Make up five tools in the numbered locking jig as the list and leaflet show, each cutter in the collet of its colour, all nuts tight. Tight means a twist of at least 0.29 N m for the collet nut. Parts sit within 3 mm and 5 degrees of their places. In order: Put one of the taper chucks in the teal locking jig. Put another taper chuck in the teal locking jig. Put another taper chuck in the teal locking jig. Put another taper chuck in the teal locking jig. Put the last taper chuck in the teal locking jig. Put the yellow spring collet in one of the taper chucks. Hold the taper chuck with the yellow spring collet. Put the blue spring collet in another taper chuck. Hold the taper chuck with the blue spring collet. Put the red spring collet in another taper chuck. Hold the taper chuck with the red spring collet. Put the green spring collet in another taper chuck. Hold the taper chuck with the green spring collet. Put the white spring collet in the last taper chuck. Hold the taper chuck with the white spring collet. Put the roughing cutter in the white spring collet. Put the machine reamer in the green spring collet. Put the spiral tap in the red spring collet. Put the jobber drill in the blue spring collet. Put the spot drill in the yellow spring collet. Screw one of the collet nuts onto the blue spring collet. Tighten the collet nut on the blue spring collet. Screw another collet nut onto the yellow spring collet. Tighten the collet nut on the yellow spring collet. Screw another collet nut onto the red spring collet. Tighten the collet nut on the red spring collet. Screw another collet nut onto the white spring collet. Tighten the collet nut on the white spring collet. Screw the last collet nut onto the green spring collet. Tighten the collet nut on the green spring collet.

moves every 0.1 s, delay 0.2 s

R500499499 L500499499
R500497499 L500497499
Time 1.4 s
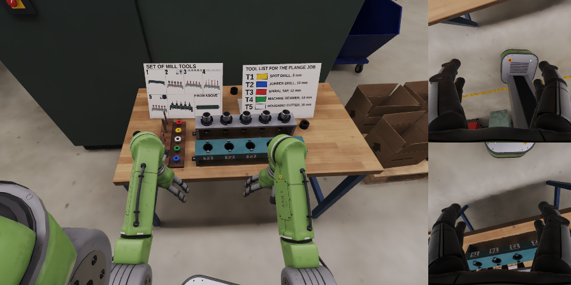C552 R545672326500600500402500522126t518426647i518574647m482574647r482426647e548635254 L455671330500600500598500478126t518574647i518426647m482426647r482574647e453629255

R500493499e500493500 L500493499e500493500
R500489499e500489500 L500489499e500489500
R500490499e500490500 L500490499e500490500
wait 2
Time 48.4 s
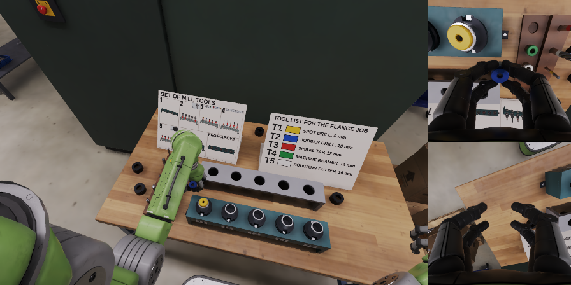C552 R648661279500600500413500549040t519472647i518528647m482528646r482472646e580616246 L481681340500600500402500522003t519510645i518491645m482490645r482511645e457628267

L542484467
Re500499500 L540485467e505494493
L538487469
L530490476
L520494483
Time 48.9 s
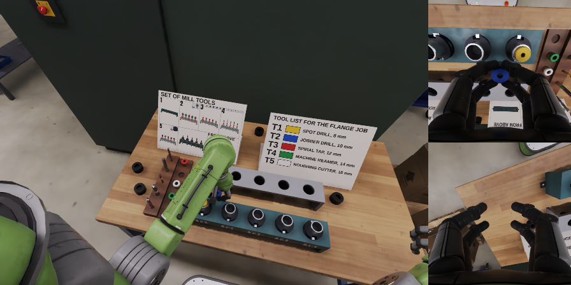C552 R648661279500600500413500549040t519472647i518528647m482528646r482472646e580616246 L503672326500600501402500522003t519510645i518491645m482490645r482511645e459623264

L509497491
hold
L499499499500499500500
hold
L499499499
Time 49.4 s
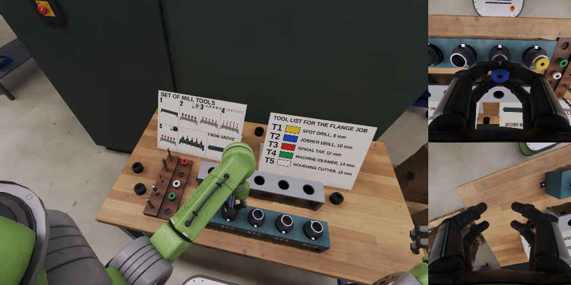C552 R648661279500600500413500549040t519472647i518528647m482528646r482472646e580616246 L513670319500600500402500522003t519510645i518491645m482490645r482511645e461622263

L499501499t499493497i501512495m501511495r501487494
L499506498
L499513498500500499500
L498519498
L498522499
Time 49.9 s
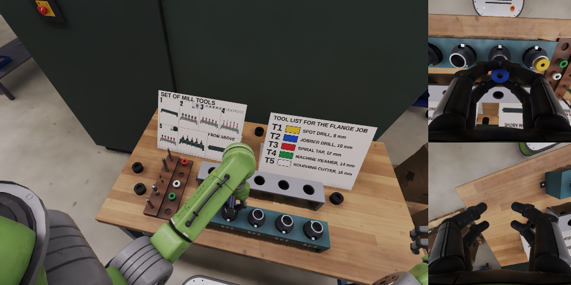C552 R648661279500600500413500549040t519472647i518528647m482528646r482472646e580616246 L513671318500600500402500521003t519510645i518491645m482490645r482511645e461622263

L499520499
L499516499t499495498i501509496m501509496r501491496
L499508499t500498499i500503499m500503499r500497499
Lt500501500i500499500m500499500r500501500
Li500499500m500499500r500501500
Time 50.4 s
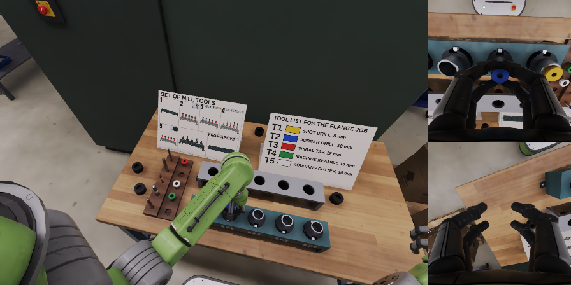C552 R648661279500600500413500549040t519472647i518528647m482528646r482472646e580616246 L513681318500600500402500521003t519510645i518491646m482490645r482511645e460626262

Lt500502500i500498500m500498500r500502500
Lt500503500i500497500m500498500r500502500
Lt500507500i500492500m500494500r500506500
Lt499510501i500488501m500489501r500510501
Li500487501m500488501r500512501
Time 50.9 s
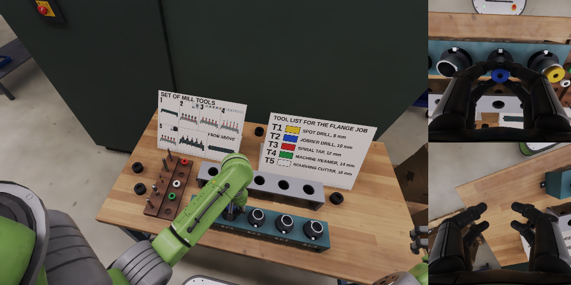C552 R648661279500600500413500549040t519472647i518528647m482528646r482472646e580616246 L513681318501600500402501521007t519513646i518489645m482488645r482513645e460626262

Lt500504501i500494501m500494501r500506501
L499498500t500501500r500501500
L497490502i500501500m500501500r500499500
L493483506
L485484517
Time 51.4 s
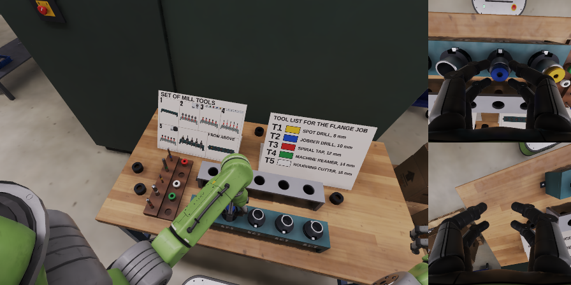C552 R648661279500600500413500549040t519472647i518528647m482528646r482472646e580616246 L513681318501600500402501521029t519522647i518477647m482477647r482523646e460626262

L476491529
L469501539
L465510543500500501500
L464516544
L465518544
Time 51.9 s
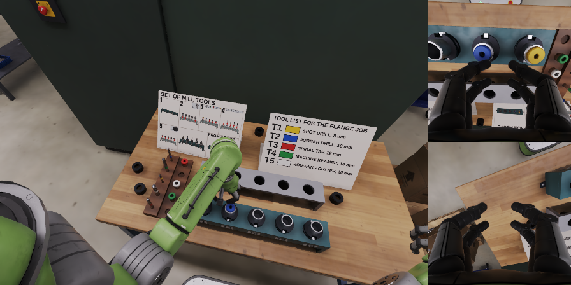C552 R648661279500600500413500549040t519472647i518528647m482528646r482472646e580616247 L505676330501600500402501521028t518522646i518478646m482478646r482523646e461625267

L465518543
L465517543
L465517544
L465517544
L466518545
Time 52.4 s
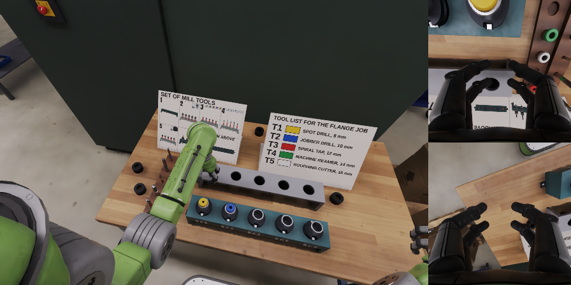C552 R648661279500600500413500549040t519472647i518528647m482528646r482472646e580616246 L487685352500600499402501521028t518522646i518478646m482478646r482523646e461627280

L466517545
L466516544
L468515541
L475512532
L483508522
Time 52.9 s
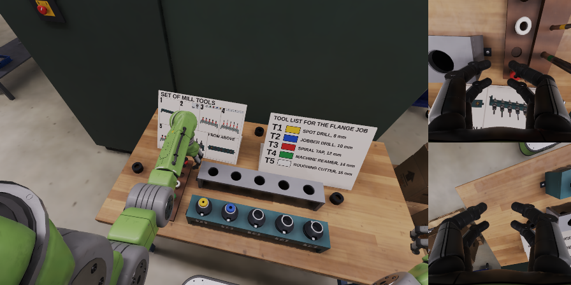C552 R648661279500600500413500549040t519472647i518528647m482528646r482472646e580616246 L471694375500600499402501521028t518522646i518478646m482478646r482523646e459624300

L491503510
L497500503501501500500
hold
hold
hold
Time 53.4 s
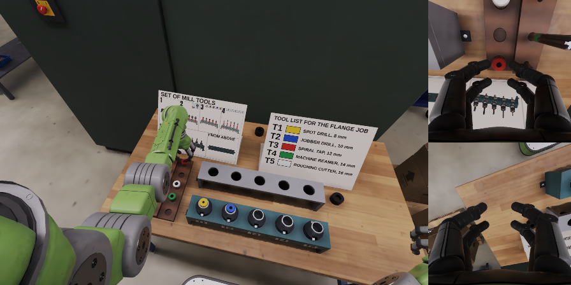C552 R648661278500600500413500549040t519472647i518528647m482528646r482472646e580616245 L463698385500600499402500522028t518522646i518478646m482478646r482523646e457619310

hold
hold
L500500499
hold
L500499499
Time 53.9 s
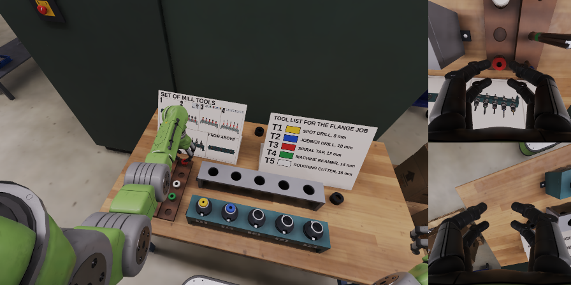C552 R648661279500600500413500549040t519472647i518528647m482528646r482472646e580616246 L463698385500600500402500522028t518522646i518478646m482478646r482523646e457619310

hold
hold
L499506499i500501500m500501500r500499500
L499512498t500496499i500506498m500506498r500494498
L499519498t500498500i500502500m500502500r500499500
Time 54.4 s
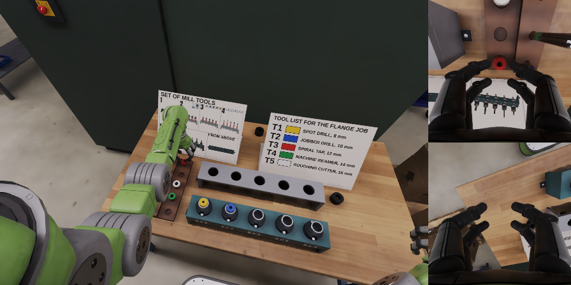C552 R648661279500600500413500549040t519472647i518528647m482528646r482472646e580616246 L463698386500600500402500522028t518522646i518478646m482478646r482522646e457619310

L499522499501500500500t500498500i500503500m500503500r500498500
L499520499t500495498i500507498m500507498r500493498
L499515498t500498501i500502501m500502501r500497501
L499507499t500497501i500503501m500503501r500498501
Li500502502m500502502r500499502
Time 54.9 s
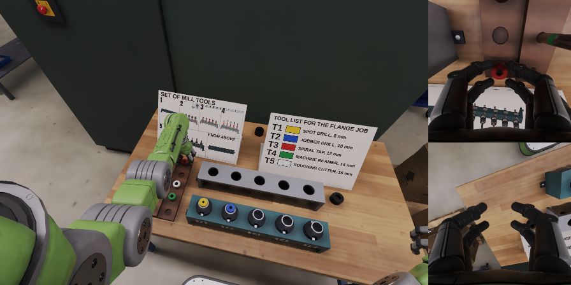C552 R648661279500600500413500549040t519472647i518528647m482528646r482472646e580616246 L463708385500600500402500522017t518517645i518484645m482484645r482517645e457619313

Lt500496500i500504500m500504500r500496500
L500499499t500495500i500505500m500505500r500495500
Lt500495500i500505500m500504500r500495500
Lt500499499i500502499m500503499r500498499
Lt500496498i500507497m500507497r500494498
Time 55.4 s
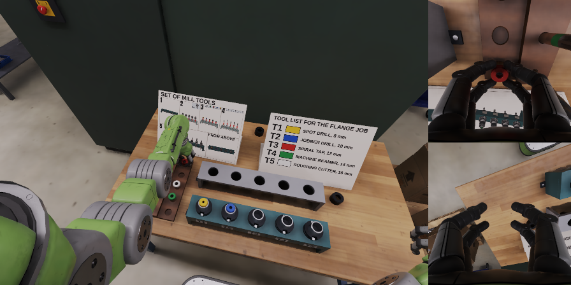C552 R648661279500600500413500549040t519472647i518528647m482528646r482472646e580616246 L463710385500600500402500522011t518513647i518487647m482487647r482514646e457620313

Lt500493496i500512494m500512494r500490495
L499499499t500494497i500510496m500509496r500491496
Li500508497
L499498498m500507497r500493497
L499497498
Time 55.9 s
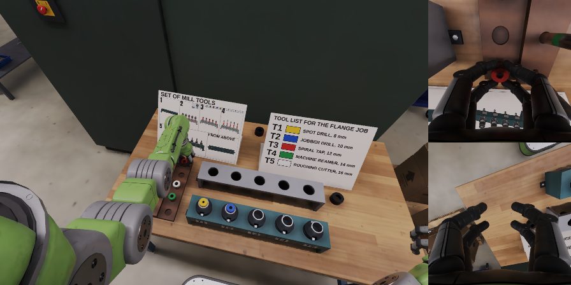C552 R648661278500600500413500549040t519472647i518528647m482528646r482472646e580616246 L463710385500600500402500522005t519511645i518490646m482491646r482511646e457619313

hold
hold
L499499498
hold
L499494498
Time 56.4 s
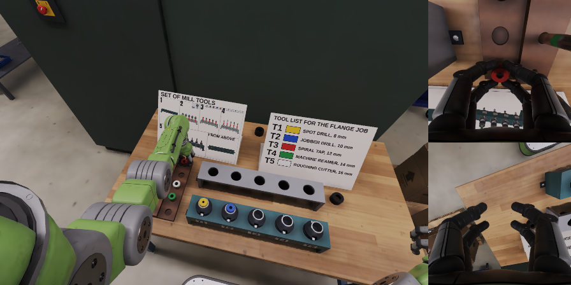C552 R648661278500600500413500549040t519472647i518528647m482528646r482472646e580616246 L463709385500600500402500522006t519511645i518490646m482491646r482511646e457620313

L500485498
L503474495
L508464490
L515461483t499494498i500510496m500509497r500490496
L521462478t499493497i500512495m500510496r500489495
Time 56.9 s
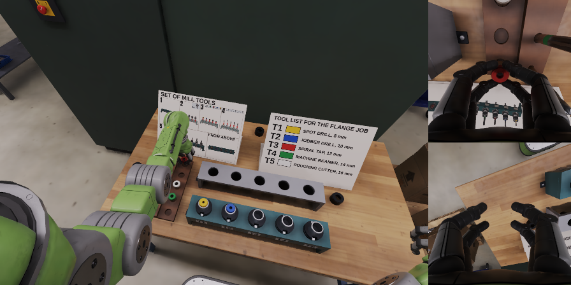C552 R648661278500600500413500549040t519472647i518528647m482528646r482472646e580616245 L464702384500600500402500522006t519511645i518490646m482491646r482511646e457621309

L527467472t500492497m500511495r500488495e509505476
L532472467t500492497e510506475
L536478464
L537483463
L538487461
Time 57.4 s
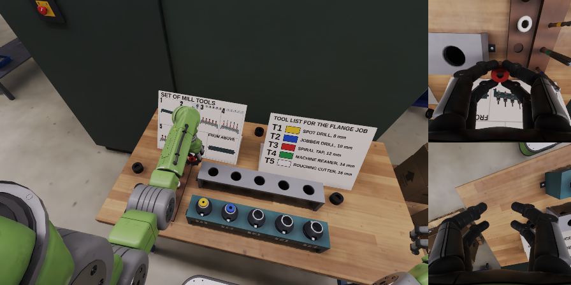C552 R648662279500600500413500549040t519472647i518528647m482528646r482472646e580616246 L477686371500600501402500522004t519511645i518490646m482491645r482510645e460624296

L538488461
L539490460
L539490461
L539490461
L539490461
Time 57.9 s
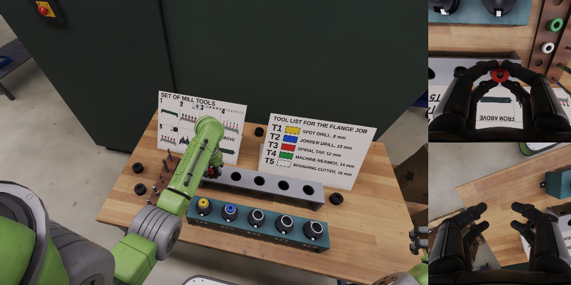C552 R648662279500600500413500549040t519472647i518528647m482528646r482472646e580616246 L496680352500600501402499522004t519511645i518490646m482491645r482510645e464625282

L539491461
L539490461
L539490461
L540490461
L539491462
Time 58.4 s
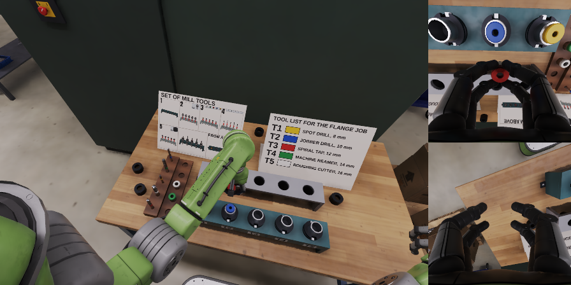C552 R648662279500600500413500549040t519472647i518528647m482528646r482472646e580616246 L516675332500600501402499522004t519510645i518490646m482491645r482510645e468623273

L538491463
L532492469
L523494476e510497498
L513495486e507499499
L505498493e504500500
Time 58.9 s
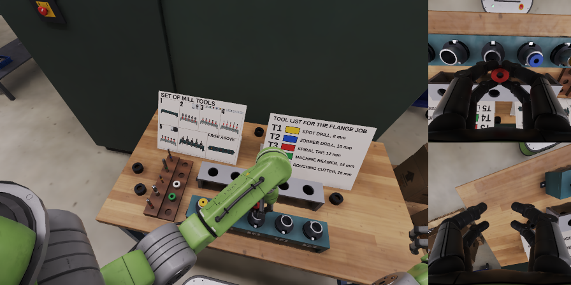C552 R648662279500600500413500549040t519472647i518528647m482528646r482472646e580616246 L535671315500600501402499522004t519510645i518490646m482491645r482510645e473620269

Le502499501
hold
hold
hold
hold
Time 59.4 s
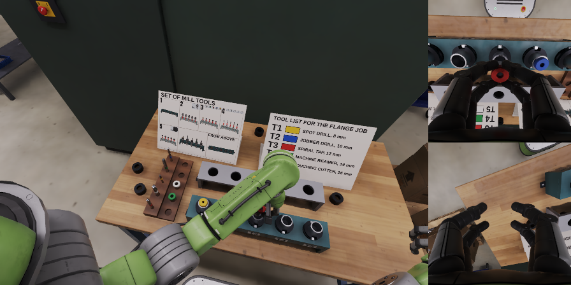C552 R648662279500600500413500549040t519472647i518528647m482528646r482472646e580616246 L537670313500600500402500522004t519510645i518490646m482491645r482510645e475619269

Lt499493497i501512495m501510496r501488495
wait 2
L498506500i501512494m501511495r501489495
L498514500
L498520499
L498522499i501511495m501510495r501489495
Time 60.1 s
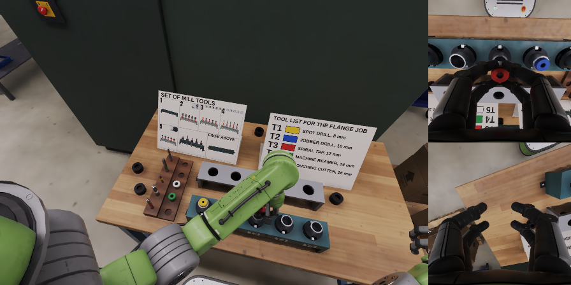C552 R648662279500600500413500549040t519472647i518528647m482528646r482472646e580616246 L537672313500600500402500522004t519510645i518491646m482491646r482510645e475620269

L498520499i501511495m501510496r501489495
L498515499t499495498i501508497m501508497r501491497
L499507499t500498499i500503499m500503499r500497499
L499502499t500501500i500499500m500499500r500501500
L499501499500499500500t500501500i500499500r500501500
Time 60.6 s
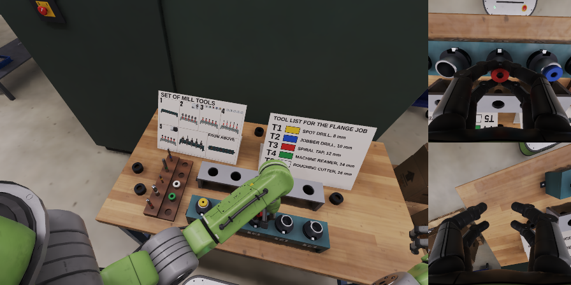C552 R648662279500600500413500549040t519472647i518528647m482528646r482472646e580616246 L537682313500600500402500522004t519511646i518491646m482491646r482510646e474624268

Lt500502500i500498500m500498500r500502500
Lt500502500i500497500m500497500r500502500
Lt500506500i500492500m500492500r500506500
L498500499t499509500i500488501m500488501r500510501
Li500488501m500487501r500512501
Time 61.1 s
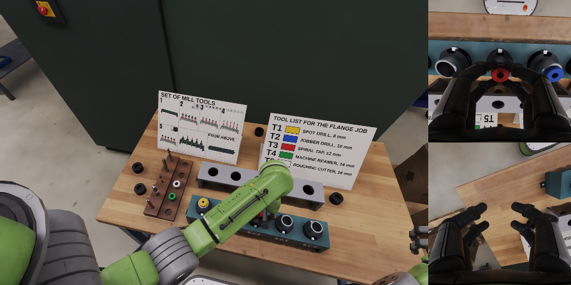C552 R648662279500600500413500549040t519472647i518528647m482528646r482472646e580616246 L537682313500600500402500521010t519514646i518488645m482489645r482512645e474624269

Lt500503501i500493501m500494501r500506501
L498498500t500501501i500498501
L496491501i500501500r500499500
L492483503m500501500
L482480510i500501500
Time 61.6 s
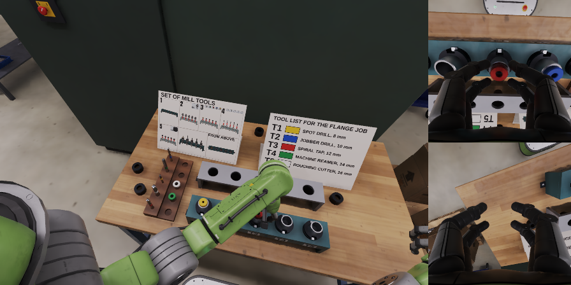C552 R648662279500600500413500549040t519472647i518528647m482528646r482472646e580616246 L537682313500600500402500521029t518522647i518477647m482477647r482523647e474624268

L470483518
L459492525
L454500528
L452506529
L452509529
